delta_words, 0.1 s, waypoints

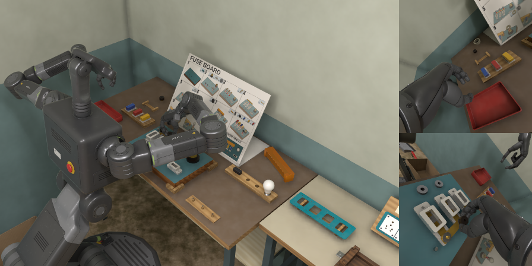R -122 1197 1522, 0 100 0, -90 0 44, 17, tips 14 31 124, 24 61 125, 7 64 126, -10 41 58, -21 40 53. L -434 1100 1769, 0 100 0, -74 0 -67, 32, tips 15 -23 124, 24 -70 125, 7 -70 125, -10 -40 66, -21 -39 59. Base. Camera 1272, 1 62 79, 100 -1 0

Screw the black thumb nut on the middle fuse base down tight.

R right 1 near 1 cw 28 close 15t502515496i499493498m499492497r500500499l500500499 L up 1 tipaway 0 open 1t500500500i500500500m500500500r500500500l500500499 B500500500
